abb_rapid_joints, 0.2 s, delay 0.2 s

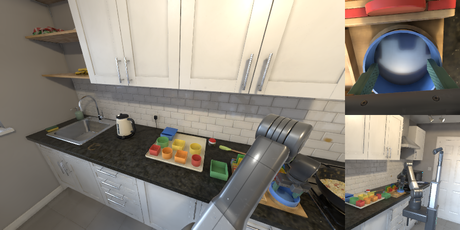R joints 43 51 68 4 56 -41, 472 -453 52, 9 -1 -100, -6 -100 1, 81. Torso joints 524. Base. Camera -79 23 691, 88 25 -40, 27 -96 0
MoveAbsJ [42.7,51.5,68.4,3.8,55.6,-41.1], vmax, fine, tool0;
g_MoveTo 81.2;
Set_torso [524.0];
Set_base [0.0,0.0,0.0];

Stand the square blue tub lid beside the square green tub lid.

MoveAbsJ [42.7,51.4,68.4,3.7,55.6,-41.0], vmax, fine, tool0;
g_MoveTo 21.8;
